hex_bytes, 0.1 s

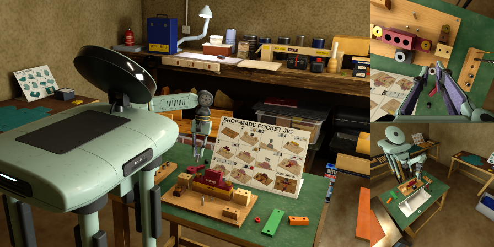R 71 689 1409, -9 98 -16, -97 -5 22, 16. Base. Camera 1691, 1 36 93, 100 -2 0

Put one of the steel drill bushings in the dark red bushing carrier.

8AA71D7CA7EC8417F4FFF800800800
